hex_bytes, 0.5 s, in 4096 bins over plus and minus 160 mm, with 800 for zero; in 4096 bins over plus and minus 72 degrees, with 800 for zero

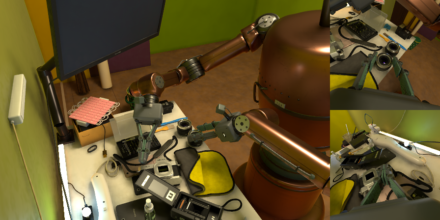R -82 627 574, -10 51 -85, -99 0 12, 0. L 111 657 719, -63 60 48, 61 0 80, 54. Camera 1466, -1 61 80, 100 2 0

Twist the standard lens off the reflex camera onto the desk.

800800800800800800FFE7FA7F980380080B800AA7
